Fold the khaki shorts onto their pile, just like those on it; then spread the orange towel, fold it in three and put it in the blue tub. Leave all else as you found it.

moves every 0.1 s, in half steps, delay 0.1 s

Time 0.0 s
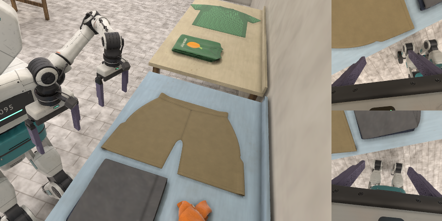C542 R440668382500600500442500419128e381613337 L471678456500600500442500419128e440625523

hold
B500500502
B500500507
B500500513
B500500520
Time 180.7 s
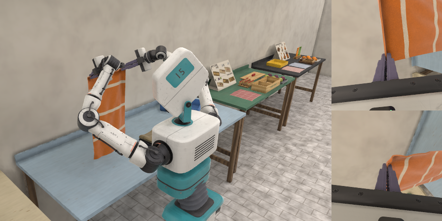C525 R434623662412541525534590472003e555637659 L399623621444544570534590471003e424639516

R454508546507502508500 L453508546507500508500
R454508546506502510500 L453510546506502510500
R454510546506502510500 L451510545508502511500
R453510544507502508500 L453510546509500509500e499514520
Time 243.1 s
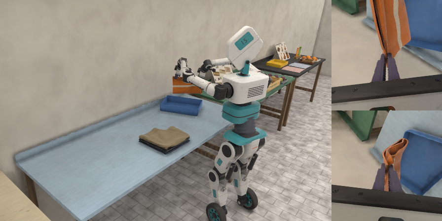C525 R578708874479575563476559423010e666652847 L528709889481575563476559423007e550668773

R487540518 L485538517
R489528513 L487526512
R496514504 L493514505
hold
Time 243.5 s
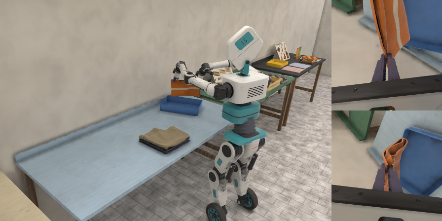C525 R576715877479575563476559423010e664656847 L526715892480575563476559423007e553672776

hold
R502500501
hold
hold
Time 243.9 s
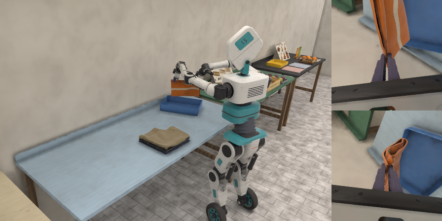C525 R576715877479575563476559423010e664656847 L526715892480575563476559423007e553672776

hold
hold
hold
hold
R502506501501502498500 L500506504503500499500
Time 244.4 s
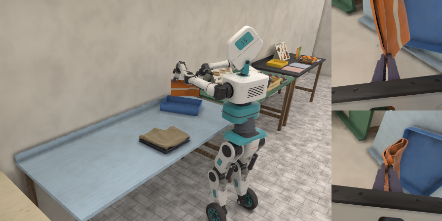C525 R576715877479575563476559423010e664656847 L526715892480575563476559423007e553672776

R501514503504504497500 L501514507
R500524504506504496500 L501524512505502498500e500510500
R500530504508504497500 L502530514508504497500
R500532504508504497500 L500534513508504497500
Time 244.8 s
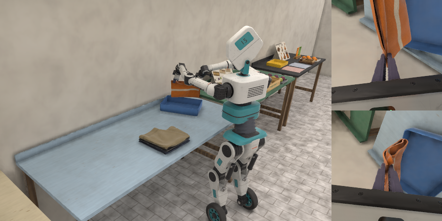C525 R576721878483572567475563426010e661658846 L527721894483572567475563426007e552674776

R500532504508504497500 L502532514508504497500
R502532505508504497500 L503534513508504497500
R503536504506504496500 L503534513507504499500
R502536505505502498500 L502536510505502498500
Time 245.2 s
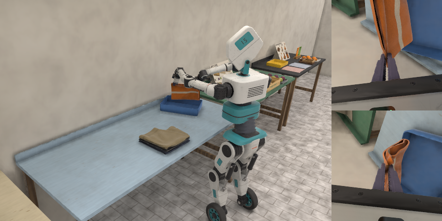C525 R576728879486569571474567430010e658662845 L527728897486569571474566430007e553680776

R503538508505502498500 L504536511505500498500
R502536505 L502536510505500498500
R503534504503502499500 L501534507
R502530501 L501528503
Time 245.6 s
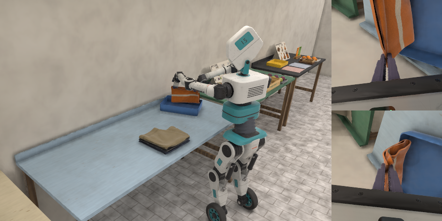C525 R577736880487568573474568432010e656667844 L528736899487568572475568432007e555685777

R500526496500500500500 L499526497499500502500
R497522487495498502500 L494522486494500504500
R494520477489498504500 L490520475491498504500
R491518469489498504500 L488516465489498504500
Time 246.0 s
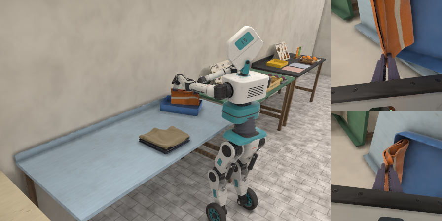C525 R576740878485570569473565429010e656670845 L527740896486570570473565429007e554686776

R489516463489498504500 L487518460489498504500
R489518463488498505500 L485518459488498505500e471490478
R490520466487498504500e498502499 L486518462487498504500
R491520469487498503500 L488518465487496504500
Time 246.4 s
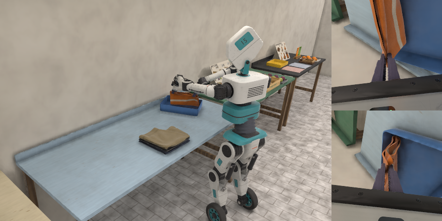C525 R573744870482575563473558423010e655671844 L524744887483576563472558423007e548685771

R491518469487498503500 L488522465487496504500
R490522470487500504500 L488522467487498504500
R490522470487500504500 L487522469487500504500
R490522470487498504500 L487522469488498505500
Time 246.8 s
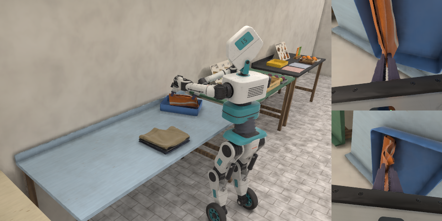C525 R571749863479580556472550418010e655673844 L522749880479580556472550418007e546685769

R492522471488498505500 L489524468487498504500
R491524473488498505500 L488524470487498504500
R493526474487498503500 L490526470487498503500
R492526476487498503500 L489526472487498503500
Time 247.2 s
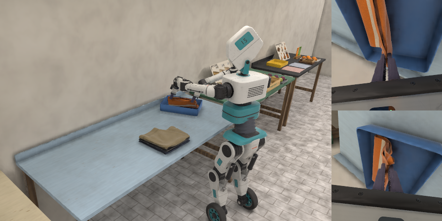C525 R569755857476585547471540413010e655676844 L519755873476585547472540413007e545685768

R492526476487498503500 L489526472487498504500
R494528477487498504500 L491528473488498505500
R493528479487498504500 L490528475488498505500
R496522482490498502500 L492524480489498504500
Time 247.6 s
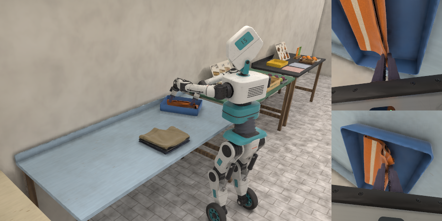C525 R567761852473588539472532409010e655680844 L517761867473588540472532410007e545687768

R497516487493498501500 L496516487492498503500
R499508493 L497508492
hold
R500500500499500502500
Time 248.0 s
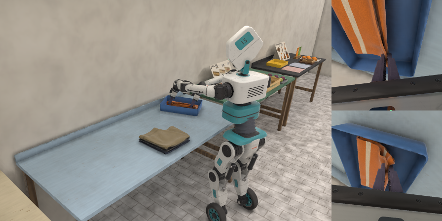C525 R567762851472588537472530409010e655682844 L517762866472589537472530409007e545687768

hold
hold
R502504496497500501500 L498506499497500501500
R500510496496500500500 L497510496495500502500
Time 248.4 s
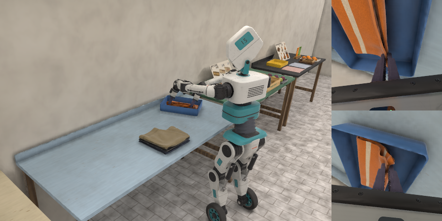C525 R567763850471588537472529408010e656682845 L517763866472589536472529408007e546687768

R499516493493500501500 L499516493492500503500
R498520490489500504500 L496520491489500504500
R497522492489500504500 L496522491489500504500
R497522492489500504500 L496520491491500504500
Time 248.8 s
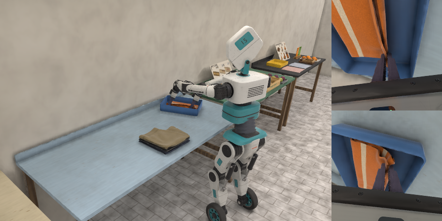C525 R566767849470590531471522407009e657685845 L516767864471591530471522407007e549689771

R497516492490500502500 L497518492491498504500
R499512493493500501500 L496512494494498504500
L499506497
L499504497497500501500
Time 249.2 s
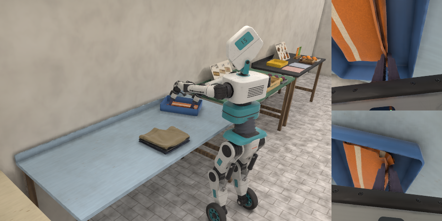C525 R566770848469591527471518406009e657687845 L516769863469591527472518406007e552690773

hold
hold
R501500498496500500535 L499500497497500501538
R499498497495500502500 L497500496
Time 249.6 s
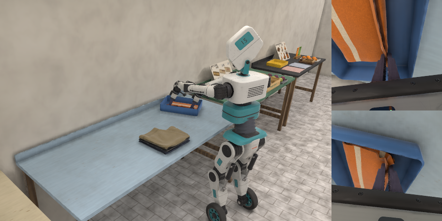C525 R566770848469591526471517406009e658687845 L516769863469591526471517406007e552690774

R499498497495500502500 L497498496495500502500
R500498496495500502500 L497498496495500502500
R499496497495500502500 L503498499495500502500
R499498497 L501498498495500502500
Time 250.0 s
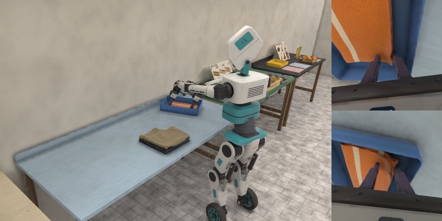C525 R566769847467592523471513405044e659687846 L516769862468592523471514405045e554690775

R498498499497500501500
hold
R500500500
hold
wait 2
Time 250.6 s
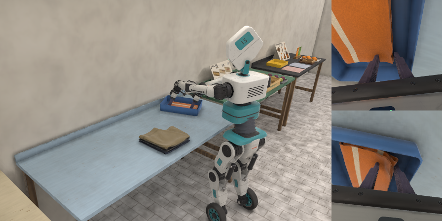C525 R566769847467592522471512405044e659688846 L516769862468592522471512405045e555690776

hold
R501500498
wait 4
R499490497 L499490497
R498480495 L496478494497500501500
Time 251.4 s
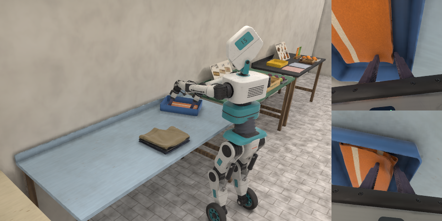C525 R566769846467592522471512405044e659687846 L516769862468592522471512405045e555690776

R497466492498500499500 L497466492
R500458491 L501458494
R501454494500500500500 L502454492503500499500e469464482
R503454495503500499500 L503452495e473466478
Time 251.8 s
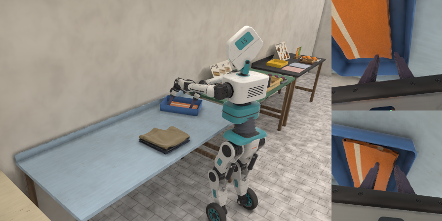C525 R566761845467592521471511405044e660683847 L515761860467592521471512405045e550684773

R504454497505500498500 L503452495503500499500e478474482
R504454497 L504454497504500497500e481474484
R504454500504500497500 L503454499505500498500
R506454501505500498500 L506456501
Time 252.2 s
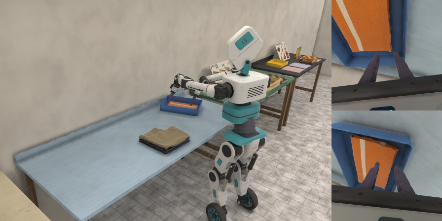C525 R566751844468592524471514405044e660677848 L516750859468592524471515405045e545678769

R506454501 L507456504504500497500
R509456504504500497500 L509454504505500498500
R510456507505500498500 L511454505505500498500
R513454506505500498500 L514456507504500497500
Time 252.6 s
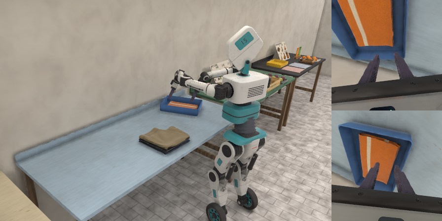C525 R568739845469591528471519406044e661671848 L518739860469591528471519406045e543674767

R518454509504500497500 L518456509504500497500
R517456511504500497500 L519456512504500500500
R519458512505500498500 L517456511504500500500
R519458512 L519458512504500497500
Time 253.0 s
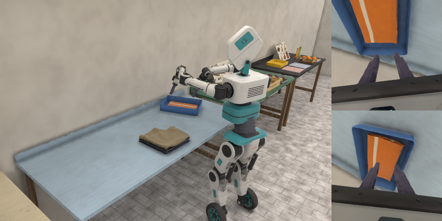C525 R572729847470590531472522407044e664665849 L522729862470590531471522407045e543670767

R517466511503500499500 L515464510504500497500
R513476506503500499500 L512476508
R505488503 L505490503
L502496501
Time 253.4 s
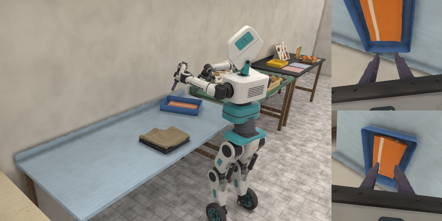C525 R575724849470590532472524407044e667662850 L525724864471590532472524407045e544667768

hold
hold
R513492496500500500540 L512492495500500500540
R527482491500500500540 L525482490500500500540e496480491
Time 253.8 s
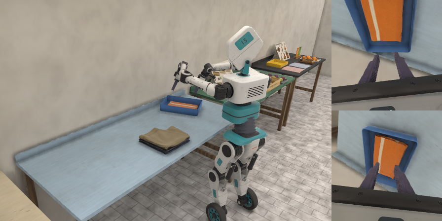C525 R577723848470590532472524407044e667662850 L526723863471590532472524407045e544667767

R542470483500500500540 L542470483502500501540
R554464478500500500540e536472509 L554466478500500500540
R557466475500500500540e538472508 L557466475500500500540
R558470473499500497538e537478507 L558468473500500500526
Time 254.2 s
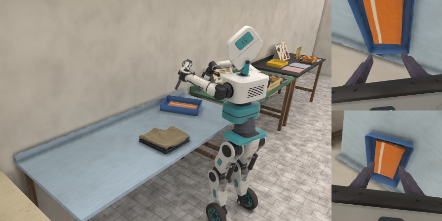C525 R588715843470590533472524407100e676657853 L538715859470590533471525407111e542661764

R559474471e539478506 L559474471
R560476470e539480506 L560476470
R561480468 L561480468
R561482468 L561482468
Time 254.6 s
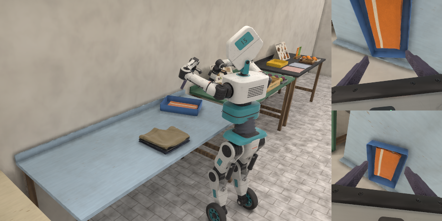C525 R600711837470590532472524407110e684652854 L550710853470589533471525407110e542657761

R562486466 L560486465
R559488467 L559486467
R548490471 L548490471
R536496478 L536496478
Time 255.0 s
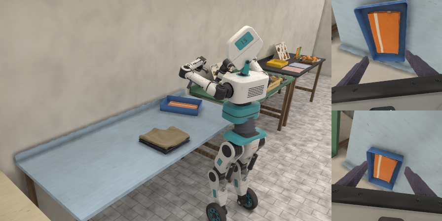C525 R612708830470590532472524407110e691650855 L562708846470589533471525407110e542654761

R517498488 L516498490
L505500498
R500500500500500500500
hold
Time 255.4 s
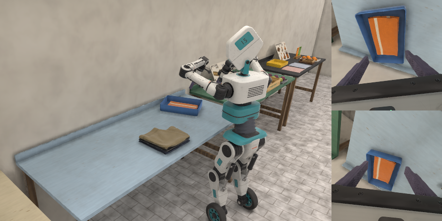C525 R615707829470590532472524407110e693650855 L564707844470590533472524407110e542654761

hold
hold
hold
hold
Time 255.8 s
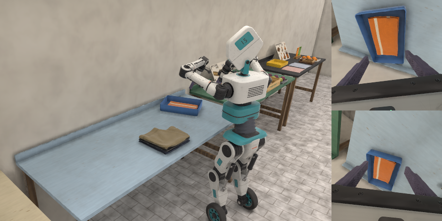C525 R615707829470590532472524407110e693650855 L564707844470590533472524407110e542654761

hold
hold
hold
hold
